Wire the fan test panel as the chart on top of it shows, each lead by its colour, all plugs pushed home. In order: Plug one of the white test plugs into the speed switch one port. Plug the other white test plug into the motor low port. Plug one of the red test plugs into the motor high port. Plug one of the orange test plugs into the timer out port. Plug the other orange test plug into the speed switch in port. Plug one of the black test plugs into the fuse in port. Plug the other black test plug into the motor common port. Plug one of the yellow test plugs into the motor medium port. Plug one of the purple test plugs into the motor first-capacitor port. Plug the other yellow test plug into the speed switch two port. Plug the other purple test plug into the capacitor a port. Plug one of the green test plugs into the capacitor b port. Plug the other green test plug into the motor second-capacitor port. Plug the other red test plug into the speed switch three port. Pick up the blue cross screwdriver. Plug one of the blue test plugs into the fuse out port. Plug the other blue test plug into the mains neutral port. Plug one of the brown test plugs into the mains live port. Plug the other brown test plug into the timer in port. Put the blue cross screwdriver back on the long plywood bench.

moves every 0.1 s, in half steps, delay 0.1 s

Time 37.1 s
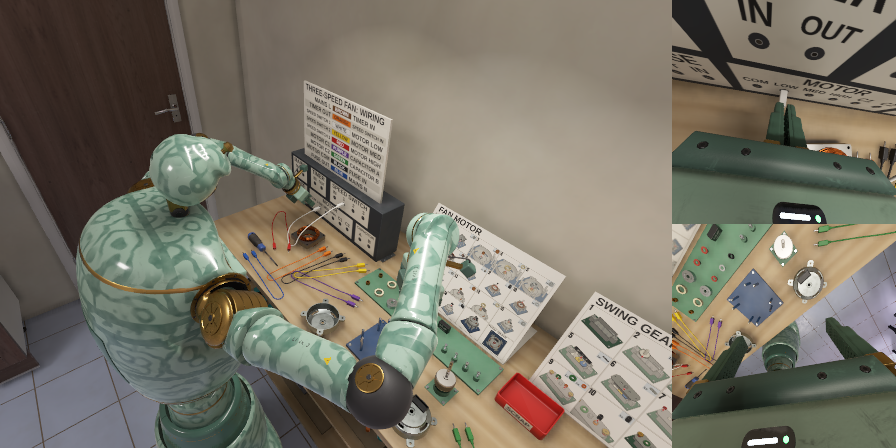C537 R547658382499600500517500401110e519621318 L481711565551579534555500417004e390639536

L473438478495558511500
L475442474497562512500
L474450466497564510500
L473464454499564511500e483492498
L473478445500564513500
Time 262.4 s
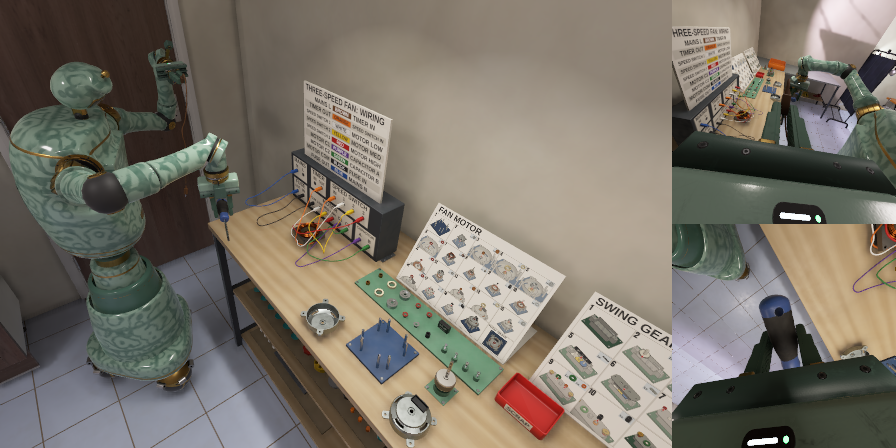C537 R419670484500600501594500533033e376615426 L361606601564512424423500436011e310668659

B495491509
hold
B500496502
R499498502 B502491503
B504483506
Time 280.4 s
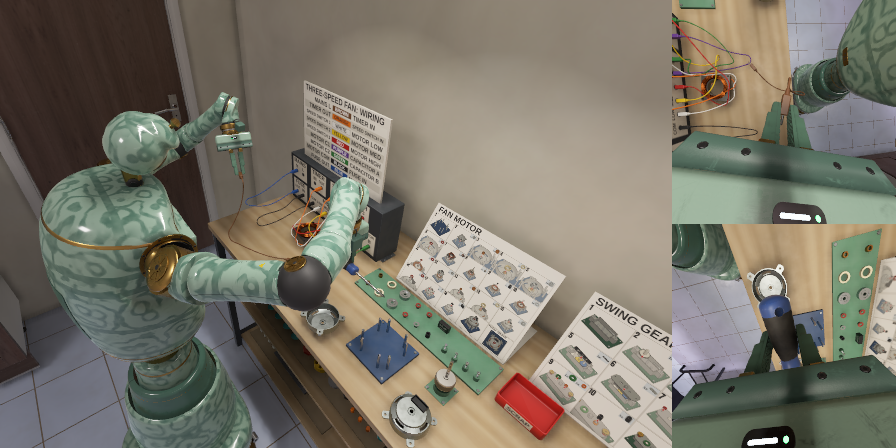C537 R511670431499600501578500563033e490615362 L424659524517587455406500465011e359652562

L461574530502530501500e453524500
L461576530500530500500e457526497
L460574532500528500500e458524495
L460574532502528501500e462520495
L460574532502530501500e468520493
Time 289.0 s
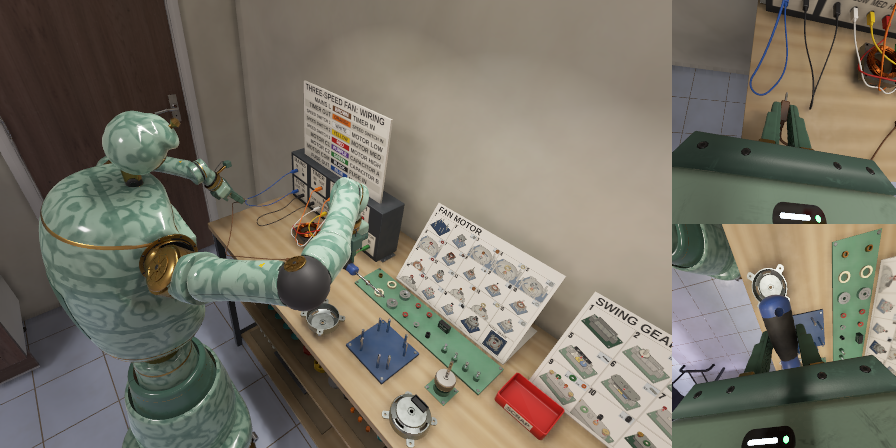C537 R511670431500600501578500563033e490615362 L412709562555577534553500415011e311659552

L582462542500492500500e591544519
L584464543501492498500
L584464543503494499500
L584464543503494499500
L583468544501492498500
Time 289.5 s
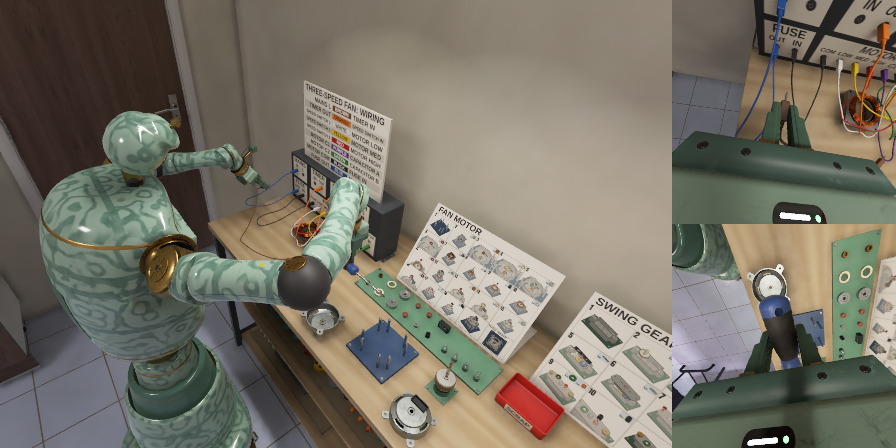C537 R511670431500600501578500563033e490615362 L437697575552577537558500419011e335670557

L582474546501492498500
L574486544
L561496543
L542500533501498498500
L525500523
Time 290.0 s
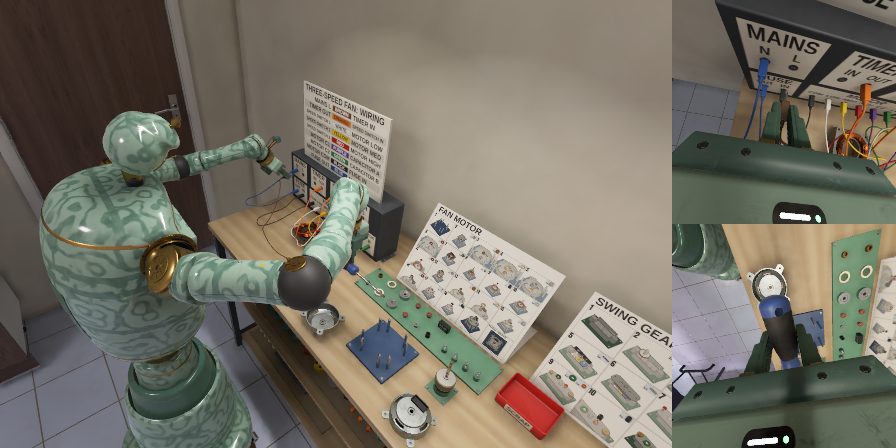C537 R511670431500600501578500563033e490615362 L457693586551577539561500421011e359671556

L512500512
L505500507
hold
hold
hold
L515512505503500499500
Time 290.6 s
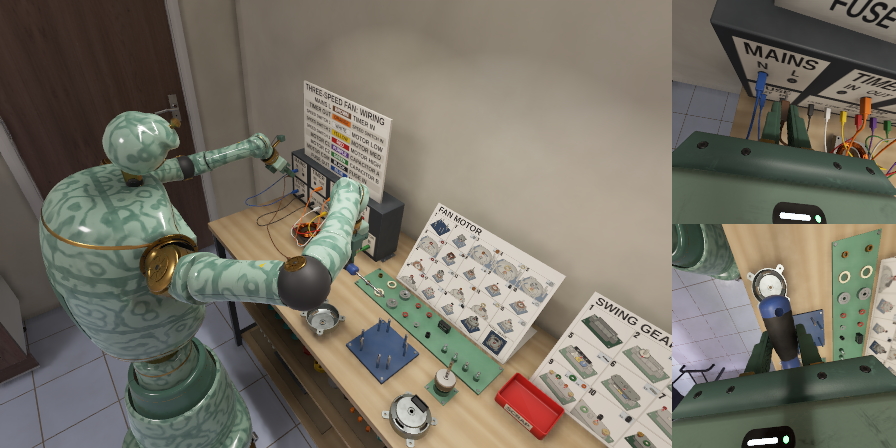C537 R511670431499600501578500563033e490615362 L460693589551576540562500421011e364670555

L528520511
L527514513501500498500
L519504511
L514498511
L514496513
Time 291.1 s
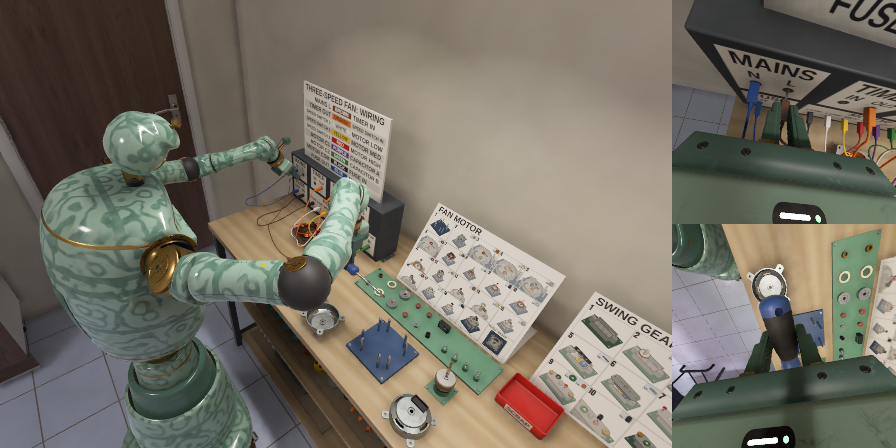C537 R511670431499600501578500563033e490615362 L465696591551576540562500421011e369671554

L510500511
hold
hold
L509502509501498498500
L515504514
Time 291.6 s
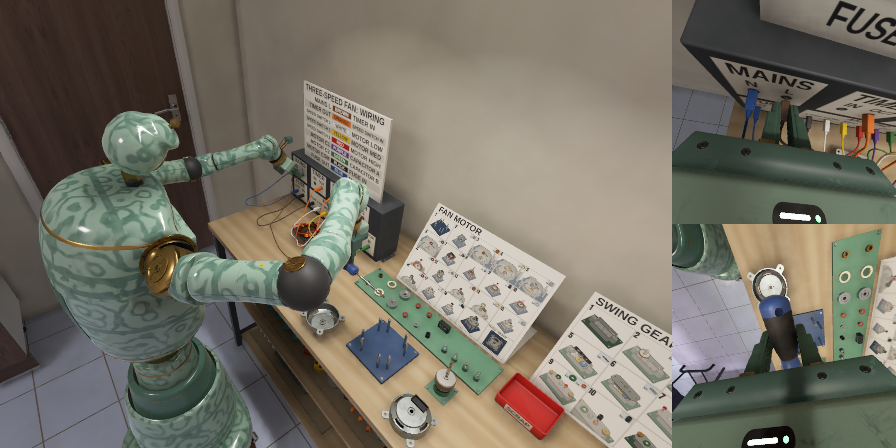C537 R511670431499600501578500563033e490615362 L467696593552576540561500421011e371670553

L517506515
L515506514
hold
L512506512
L505504507
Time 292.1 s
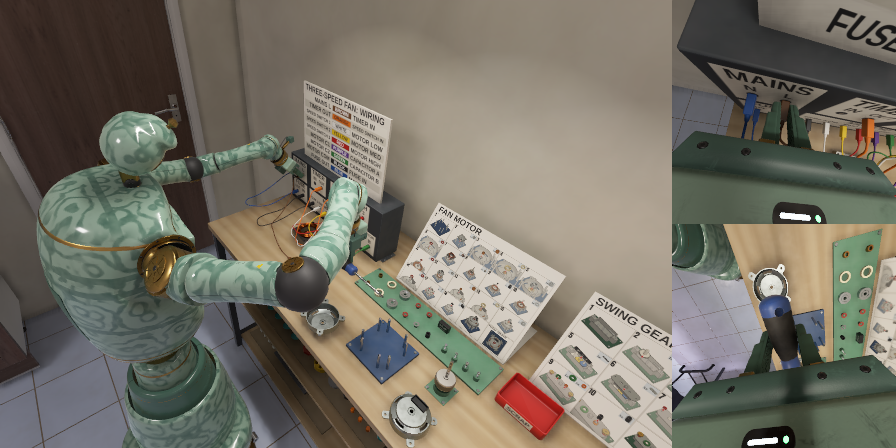C537 R510670430500600501578500563033e490615362 L469696594551576540562500421011e373670553

L501502503
L499502502
hold
hold
hold
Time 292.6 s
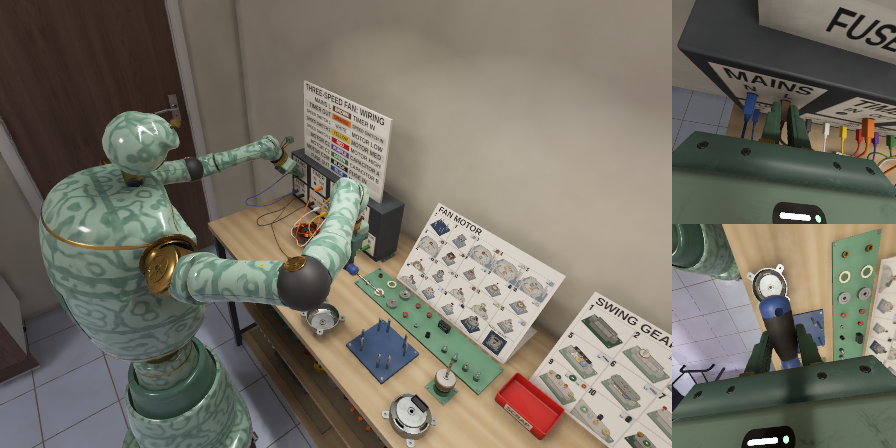C537 R511670431499600501578500562033e490615362 L469696594552575541562500422011e372670553

L502500501500500500511
L497496496
L486478489
L469460476500502500500
L453456464500510500500
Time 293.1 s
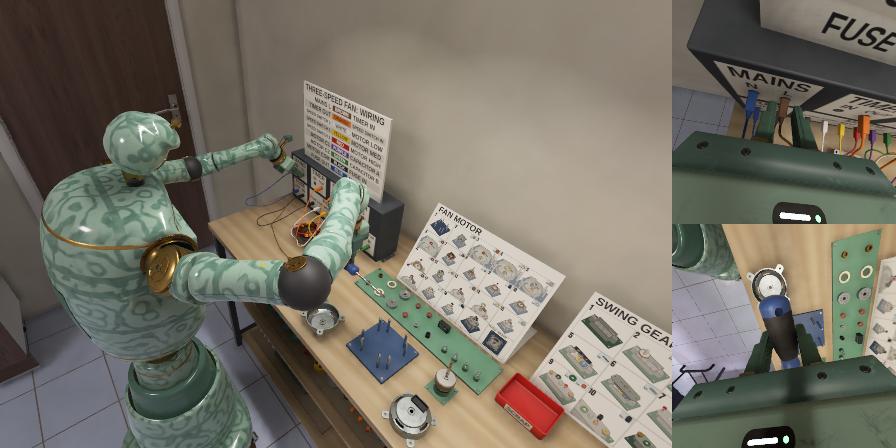C537 R511670431499600501578500563033e490615362 L467693592552575541562500421022e371670554

L445466453500520500500
L456484443500530500500
L472502433499534502486
L485512429499536502500
L495516427499538502500
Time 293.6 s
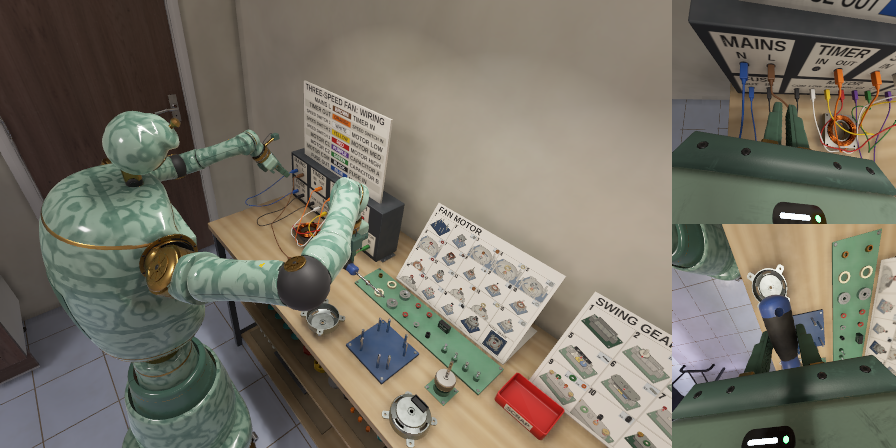C537 R511670431499600501578500563033e490615362 L456688577560575528542500409006e356670557

L500518427499538502500
L504518427500538500500
L504518427500536500500
L504518427497536501500
L503518428497536501500
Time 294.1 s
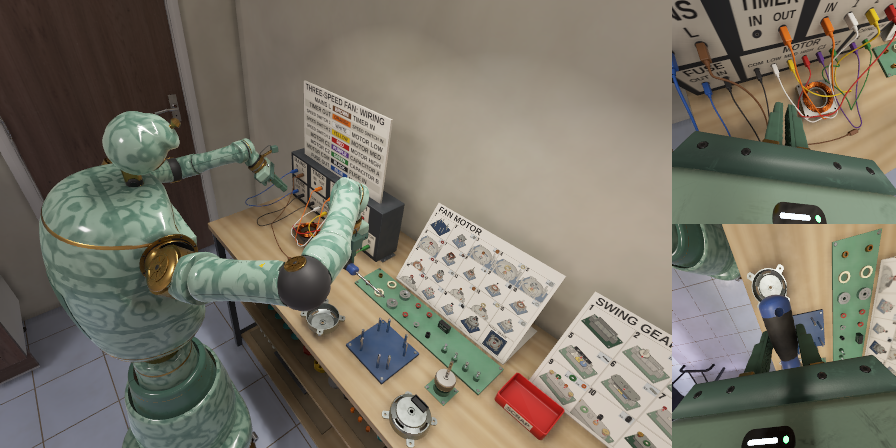C537 R511670431499600501578500563033e490615362 L457693557565576506509501400006e353673556

L505520429500536500500
L505518429500536500500
L505518429500536500500
L504518427500536500500
L503520428500536500500
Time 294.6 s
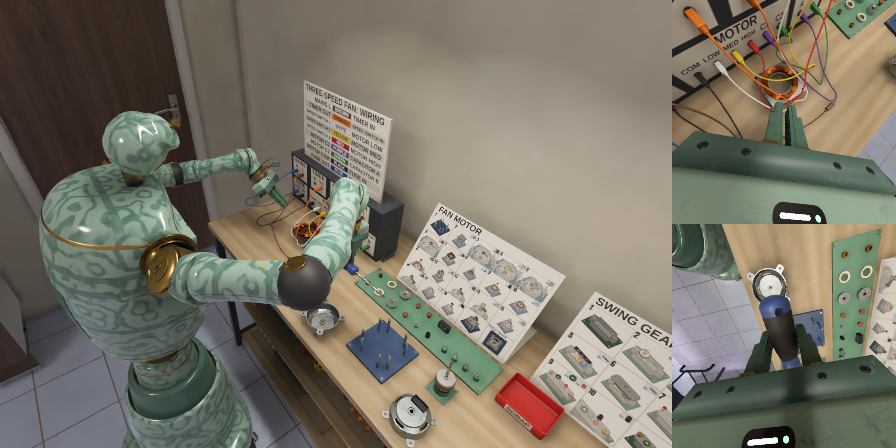C537 R511670431499600501578500563033e490615362 L459698538563576484474500403006e355677554

L505520429500536500500
L504520431500536500500
L503526433500536500500
L504532436500536500500
L505540443500536500500
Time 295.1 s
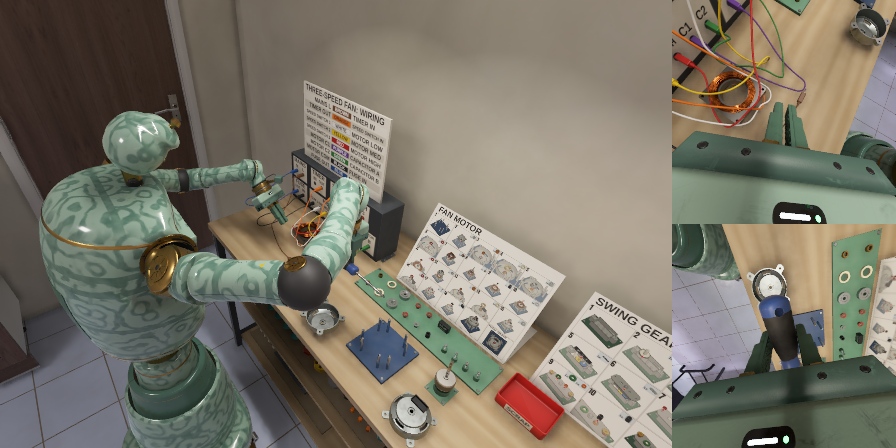C537 R511670431499600501578500563033e490615362 L460705519553576463443500418006e361681551

L507548448500536500500
L513548455500532500500
L519542460500524500517
L519530469500514500500
L513520477
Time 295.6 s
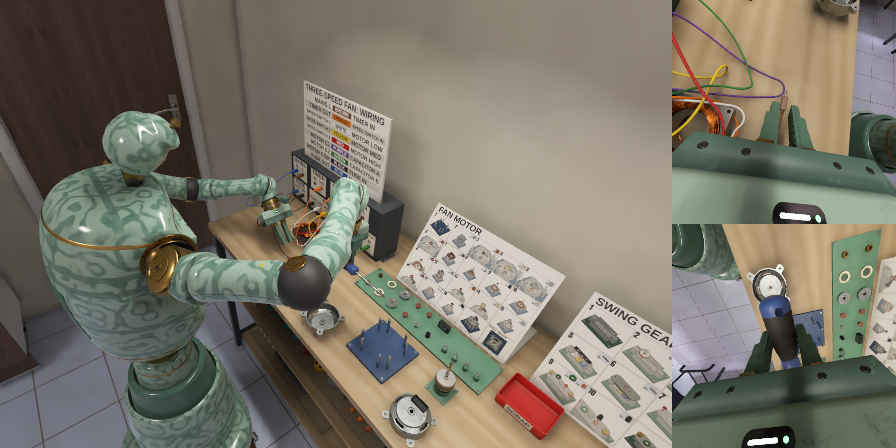C537 R511670431500600501578500563033e490615362 L464717506540576449422500438023e370686544

L508510488
L505504494
hold
hold
hold
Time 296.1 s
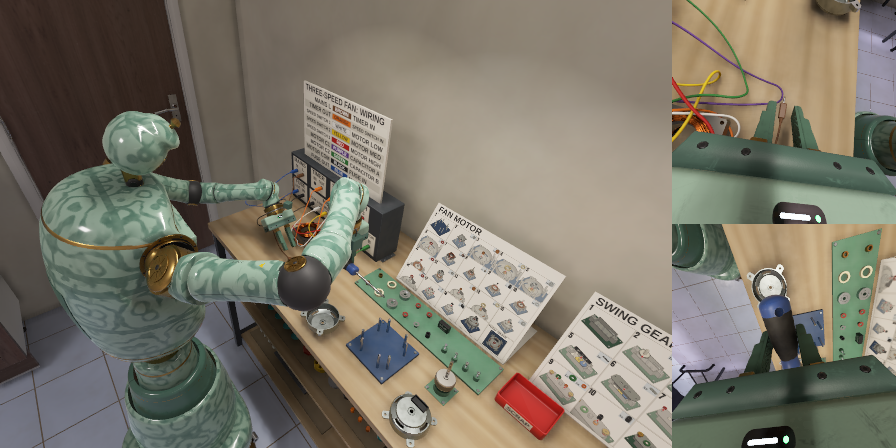C537 R511670431499600501578500563033e490615362 L466719503540576449421500438023e373688542

L500536496500498500500
L500570491
L500564491
L500538496
L500518500
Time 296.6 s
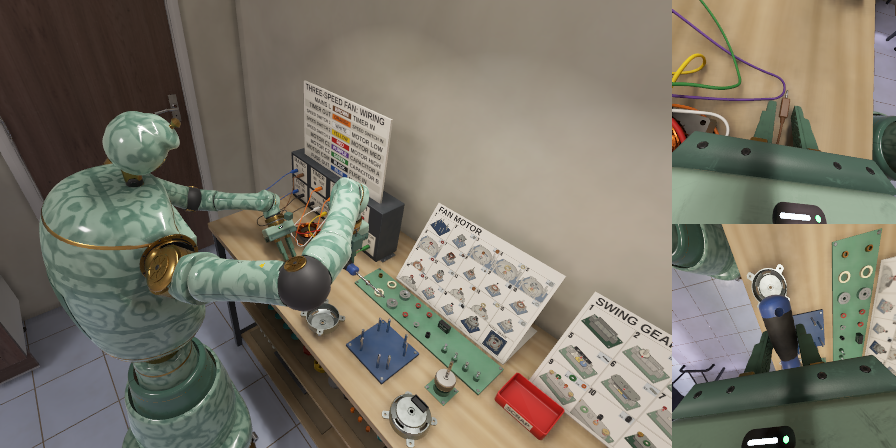C537 R511670431499600501578500563033e490615362 L466731502540576449422500438023e372693538

L500508500
L500508500502498501478
hold
hold
hold
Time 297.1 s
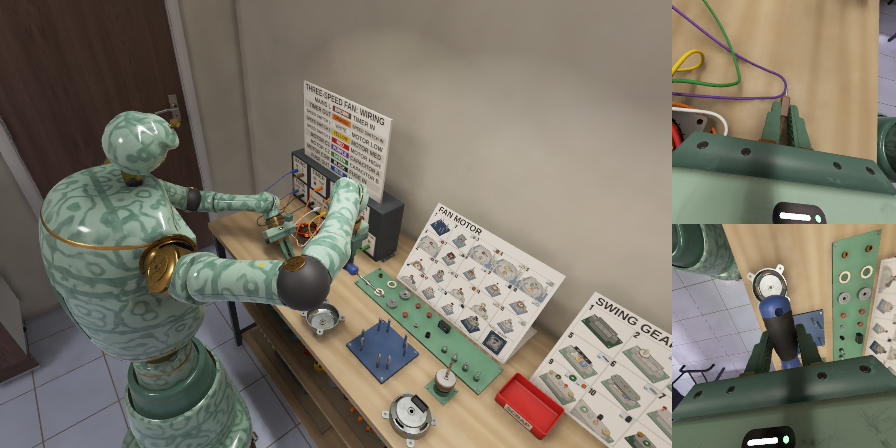C537 R511670431499600501578500563033e490615362 L466732502541576450422500437011e372693537

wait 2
L493480505
L488454512502496501500
L484440519500482500500
L478444527499470502500
L475448533499466502500
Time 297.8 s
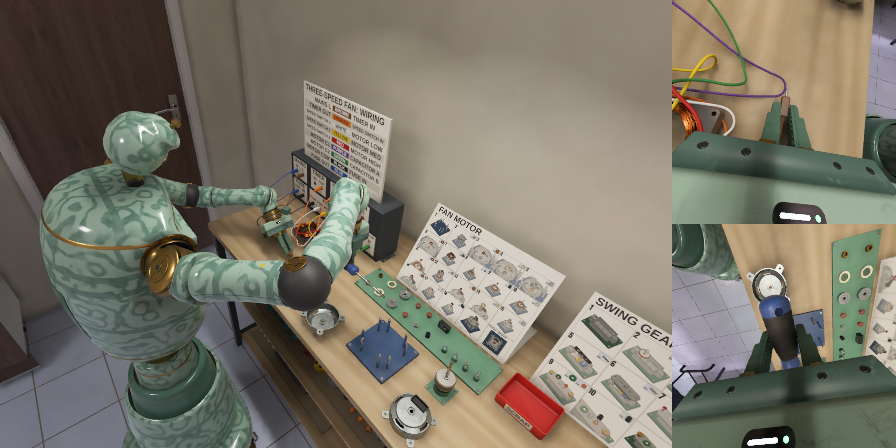C537 R511670431499600501578500563033e490615362 L464724505544577453426500432011e369690541

L477454538498466499500
L476460542498466499500e458490518
L473462542500464500500
L475464543500464500500
L476466546500466500500
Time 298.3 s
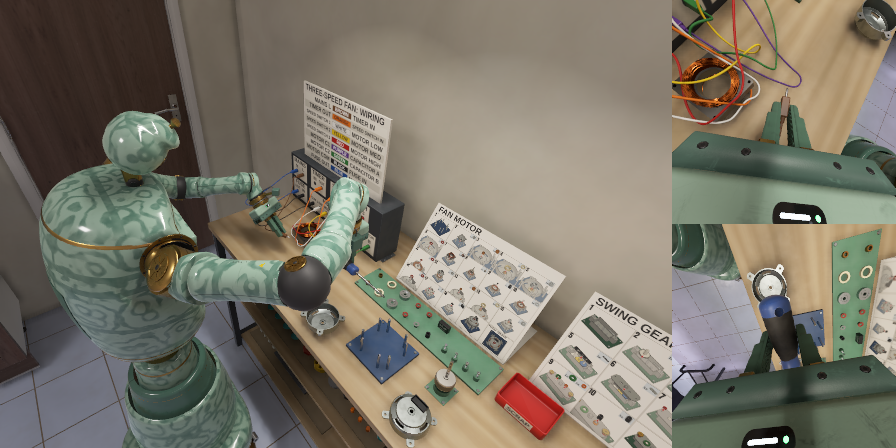C537 R511670431499600501578500563033e490615362 L457712515557576470453500412011e358686548

L479466548499466502500
L485466550500464500500
L490470553500464500500
L495472556500464500500
L501472558502464501500
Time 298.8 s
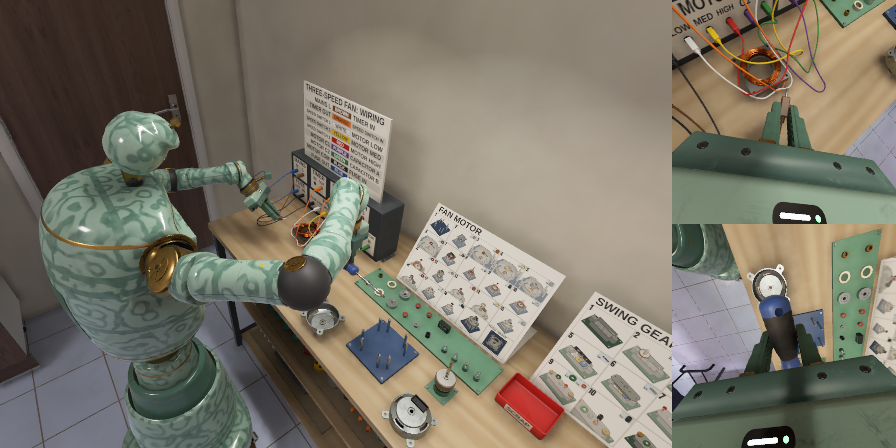C537 R511670431499600501578500563033e490615362 L453703529564576490486500401011e350681552

L505476558502464501500
L510478558500464500500
L514480558500464500500
L520482556500464500500
L522484555500464500500
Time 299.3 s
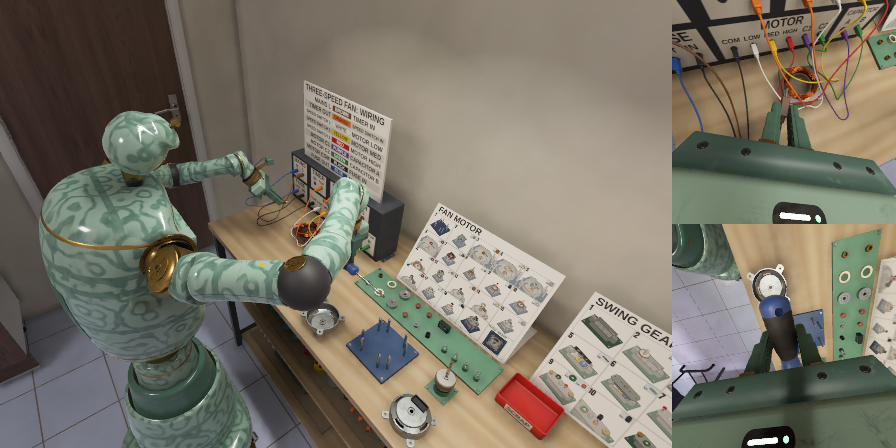C537 R511670431500600501578500563033e490615362 L455696545563576513520500402011e353677554

L524486556500464500500
L528488553500464500500
L533492551500464500500
L536494550502466501500
L543496549502476501500
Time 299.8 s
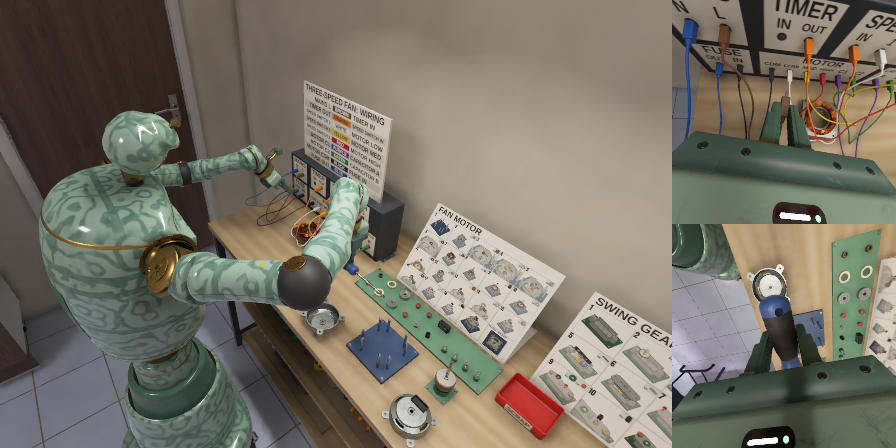C537 R511670431500600501578500563033e490615362 L462693561555577533552499415011e365675553

L545498548501488498500
L536500535501496498500
L524498520
L513498511
L506498505
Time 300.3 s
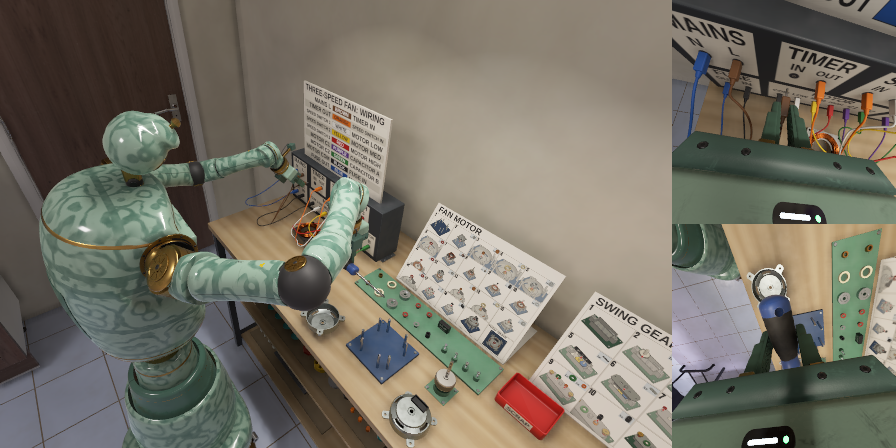C537 R511670431499600501578500563033e490615362 L472693572550577540562500422011e376673550

L504500502
hold
hold
L498498499
L500500500
L511510501
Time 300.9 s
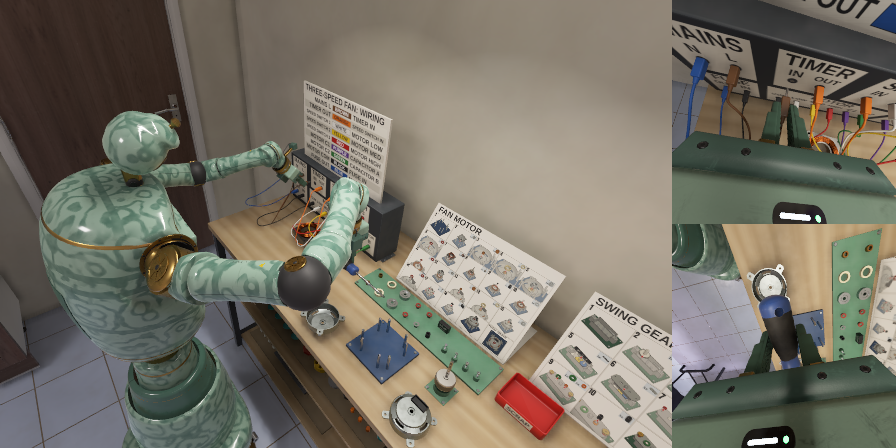C537 R511670431499600501578500563033e490615362 L473693572551576540562500421011e377672550

L523520502501500498500
L523514507
L518504509
L514498511
L513498511
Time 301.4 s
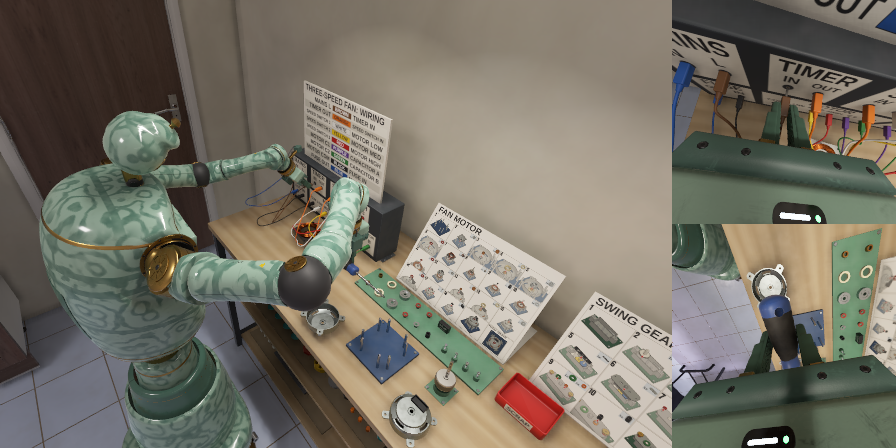C537 R511670431499600501578500563033e490615362 L478696574551576540562500421011e380673548

L511500510
hold
hold
L509502509
L515504514
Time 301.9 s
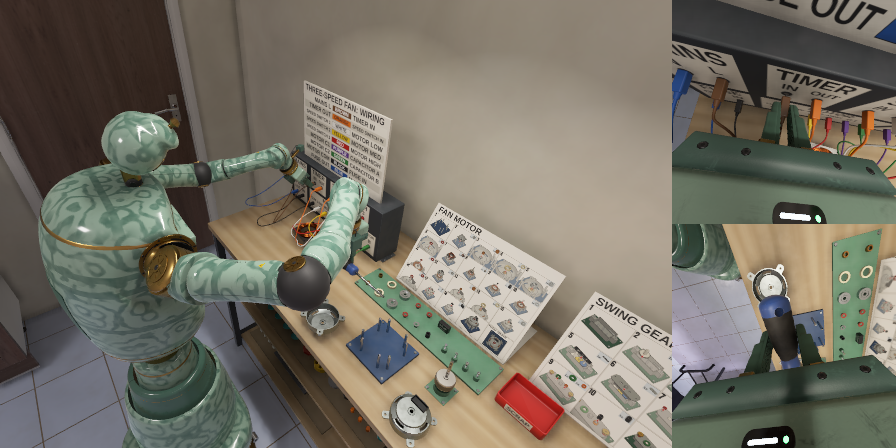C537 R511670431500600501578500563033e490615362 L480696575551576540562500421011e382672547

L519504516
L514506511
L514506513
hold
L507504508
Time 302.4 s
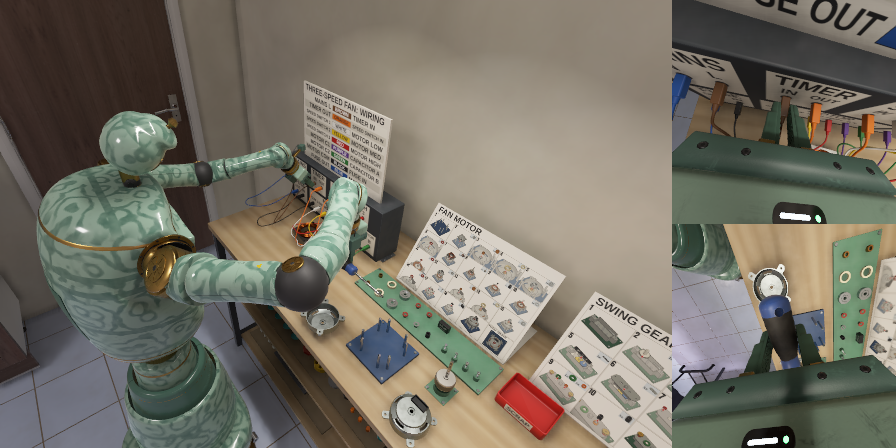C537 R510670431500600501578500563033e490615362 L481696576550577540562500421011e384671547

L501502503
L501500503
L502500501
hold
hold
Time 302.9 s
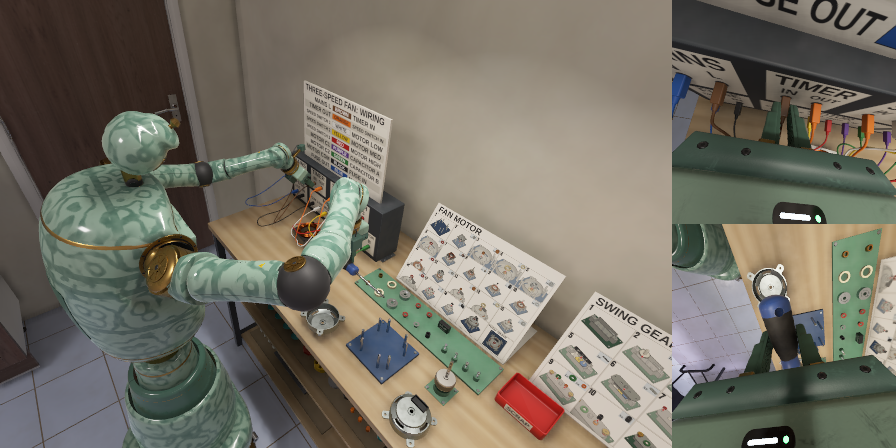C537 R511670431500600501578500562033e490615362 L481696576551576540562500421011e383671547

R483504521 L502500501502500496511
R461508544 L500496500
R446512563 L486478491
R437512572 L468458478
R430512575 L447444468499500502500
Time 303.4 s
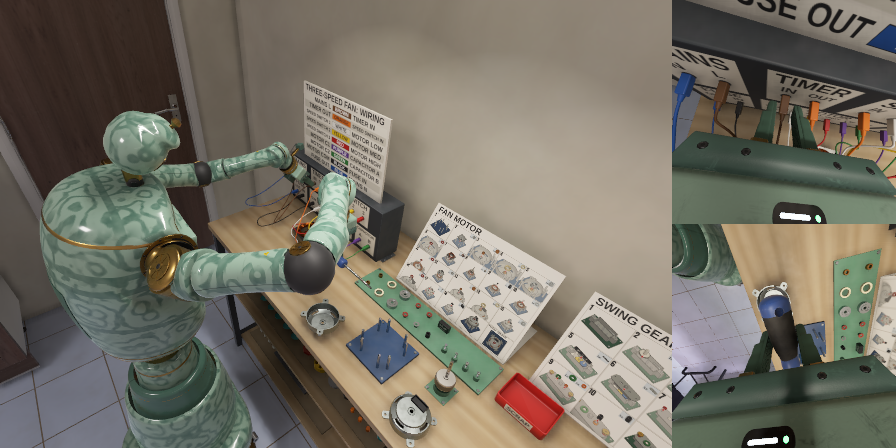C537 R504672439500600500578500562033e492612368 L480694575552575541562500422022e382672548

R430514575 L428442465498500504500
R431516578e500476582 L413450478497500507500
R431514578 L404460496494500508500
R431514578 L401470517494500508500
R431514578 L401476530494500508500
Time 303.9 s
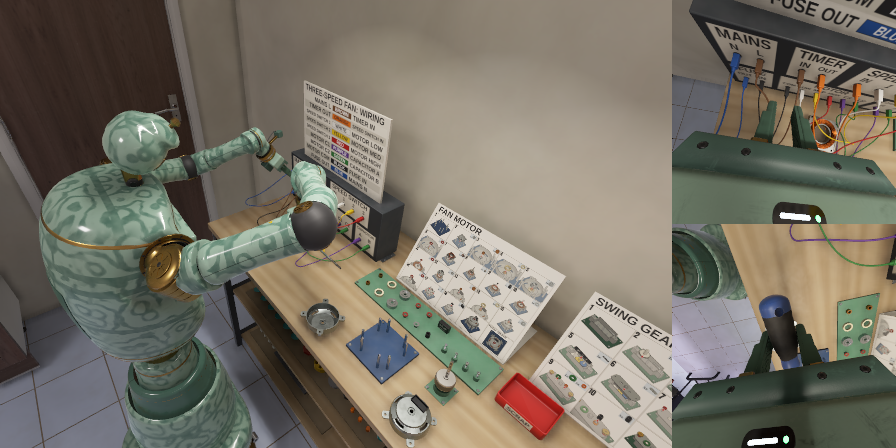C537 R484677463500600500578500563033e493606390 L458679570549578539562500421022e368669554

R432514576 L402480537494500508500
R432514576 L400480541494500508500
R431514578 L400480543494500508500
R430514577501500498500e462498593 L405480541495500506500
R432518576e456502592 L416484535495500506500
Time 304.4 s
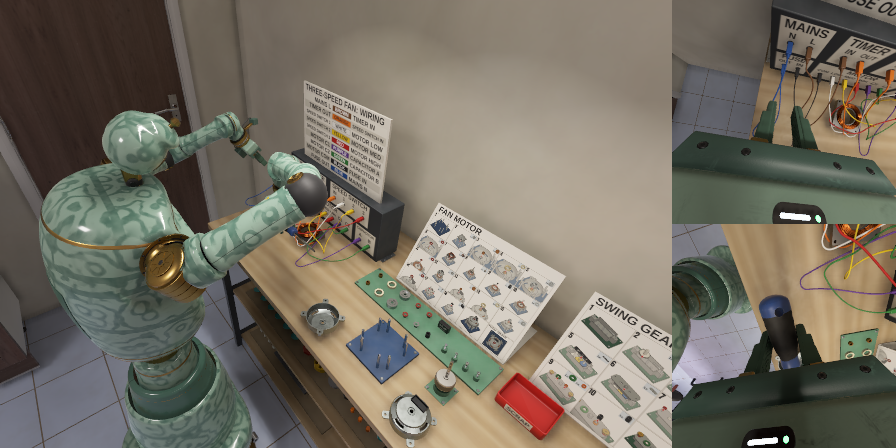C537 R465681484500600500578500563033e487605415 L431674580544583535562500421022e345663560

R434522577e457512586 L433486528
R438532574e457526584 L464492516
R441544572e456532577
R446554567
R447560563
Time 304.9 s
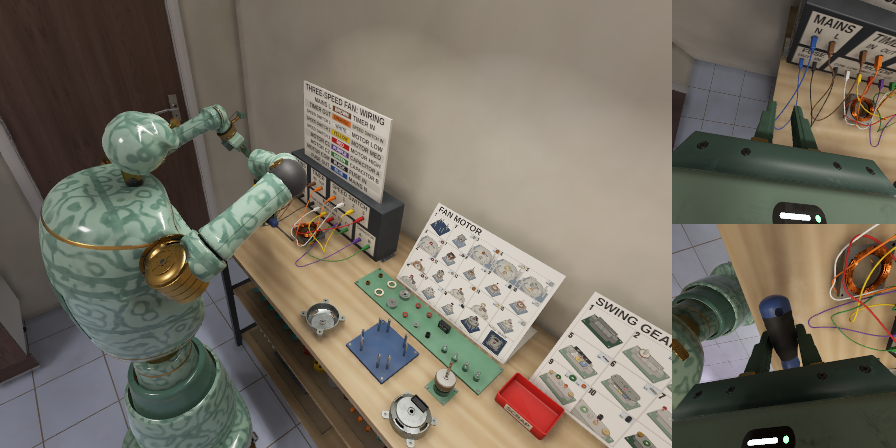C537 R448690504500600499578500563033e475610440 L420672585542584533562500421022e333658560

R451566561
R454570560e458578560
R457576553e467592546 L499498497
R466580543e467592537
R478576527e475580524
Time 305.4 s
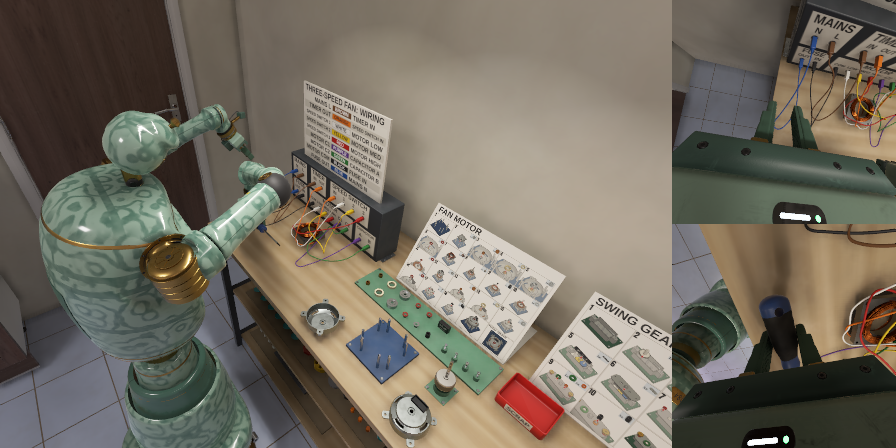C537 R435710520500600499578501563033e463629456 L420672585542585533562500421022e333658560

R490566511e489568510
R499540502e499542502
hold
hold
hold
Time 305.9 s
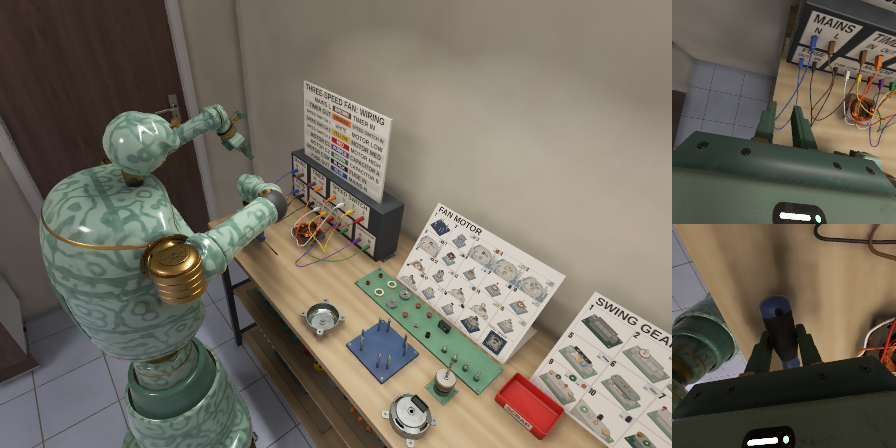C537 R433722522500600500578500563033e460643459 L420672585542585533562500421022e333658560

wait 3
R501498498
hold
L501500498
hold
R500502500
R500520500
R498538499
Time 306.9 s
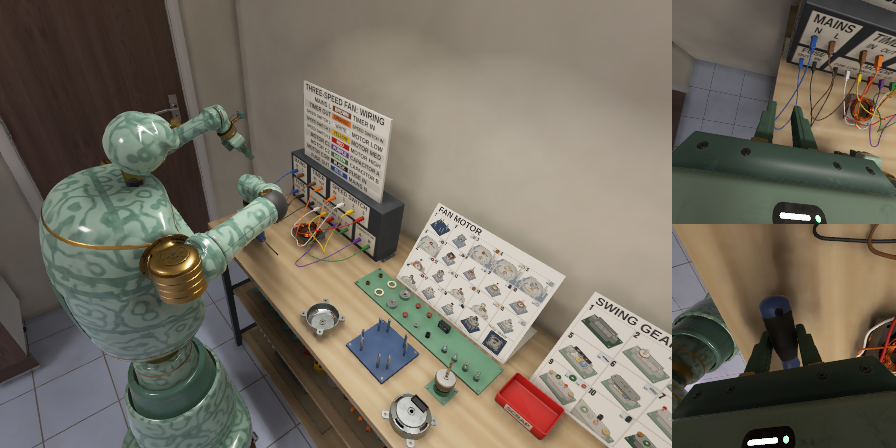C537 R434722522500600500578500563033e460643459 L420672585542585533562500421022e333658560

R498542499
R498538499
R501522498500500500500
hold
hold
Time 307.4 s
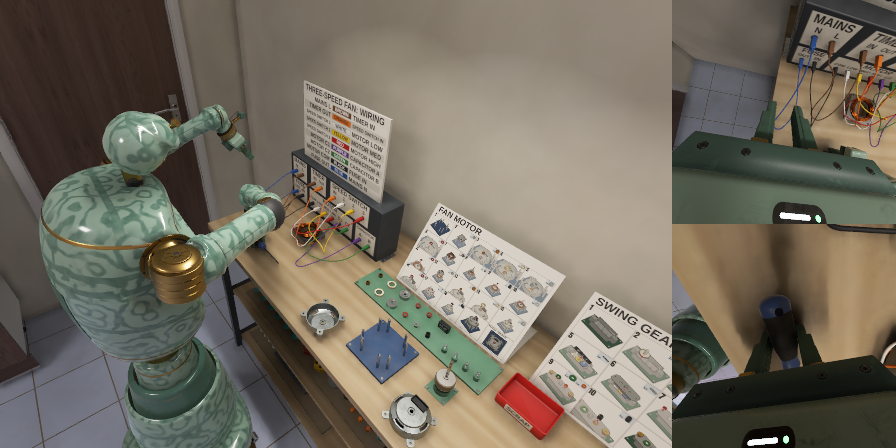C537 R434731522500600500578500563033e458650460 L420672585542585533562500421022e333659560

R498498499
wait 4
R500502500
R500504500500500500515
hold
hold
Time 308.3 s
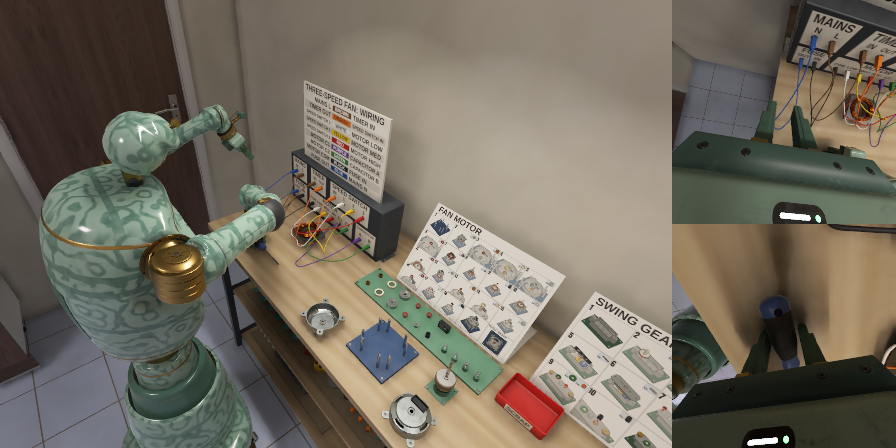C537 R433732522500600500578500563049e458651460 L420672585542585533562500421022e333658560

hold
hold
hold
R501494498
R501468498
R499436497
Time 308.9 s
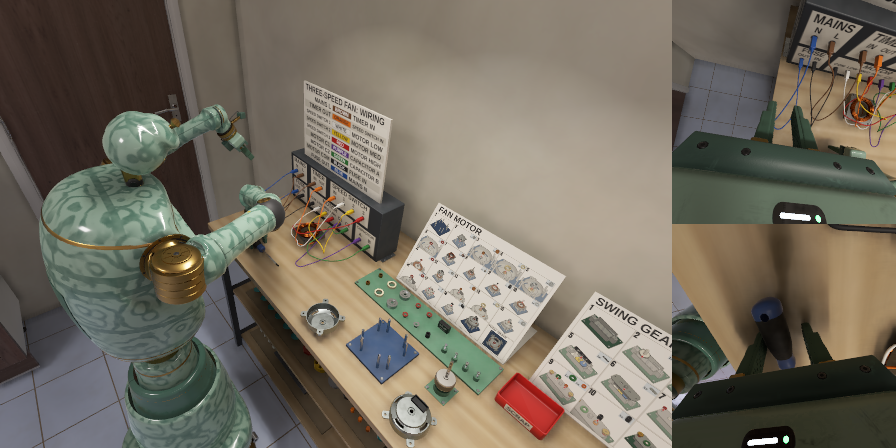C537 R434732522500600500578500563048e458650460 L420672585542585533562500421022e333658560

R500412496500502500500e516436494
R503398490502506501500e520424490
R510400474503510504500
R518408453503512504500
R528424433503514504500
